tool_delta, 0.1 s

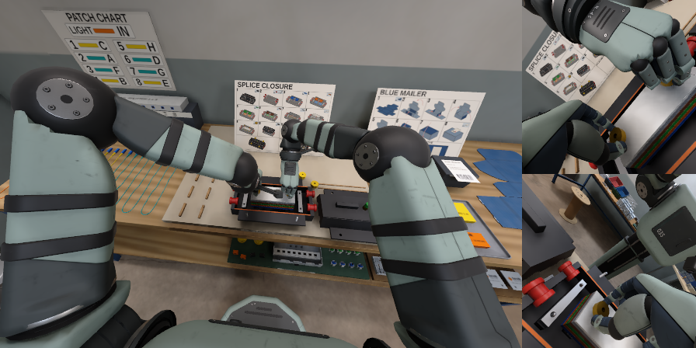R 97 484 339, 0 100 0, -11 0 -99, 10, tips 14 24 104, 13 55 105, 6 38 52, -8 36 47. L -15 483 349, 1 100 1, -12 1 -99, 10, tips 13 -24 105, 13 -55 106, 5 -38 53, -8 -36 47. Base. Head 6 49. Camera 583, 0 76 66, 100 0 0

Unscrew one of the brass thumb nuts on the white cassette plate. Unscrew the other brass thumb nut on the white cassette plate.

R500500500500500500501t500499500i500501500m500500501r500499500 L501501499500500500501t500500500i500499500r500501501 B500500500
